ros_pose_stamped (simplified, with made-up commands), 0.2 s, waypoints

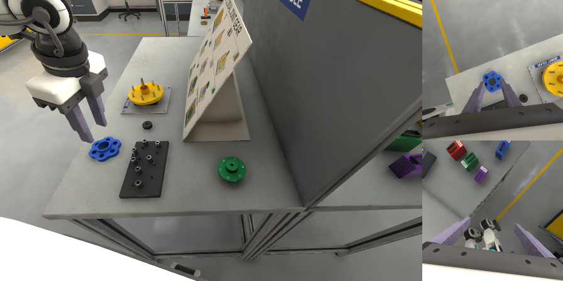R 310 -340 230, 0 0 -100, -64 -77 0, 128. L 360 373 79, -1 25 -97, 100 7 1, 45. Base. Head 15 49. Camera 144 21 387, 63 17 -76, 27 -96 0
right_pose: {position: {x: 0.3095, y: -0.3399, z: 0.2297}, orientation: {x: -0.940, y: 0.341, z: -0.001, w: 0.001}}
right_gripper: {position: 0.1280}
left_pose: {position: {x: 0.3602, y: 0.3729, z: 0.0785}, orientation: {x: -0.675, y: -0.728, z: -0.087, w: 0.089}}
left_gripper: {position: 0.0445}
base: {forward: 0.0000, left: 0.0000, turn_left: 0.000}
head: {pan: 0.269, tilt: 0.862}

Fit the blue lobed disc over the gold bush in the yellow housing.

right_pose: {position: {x: 0.3098, y: -0.3398, z: 0.2293}, orientation: {x: -0.940, y: 0.341, z: -0.001, w: 0.001}}
left_pose: {position: {x: 0.3566, y: 0.3725, z: 0.0541}, orientation: {x: -0.673, y: -0.729, z: -0.084, w: 0.091}}
base: {forward: -0.0001, left: 0.0001, turn_left: 0.000}
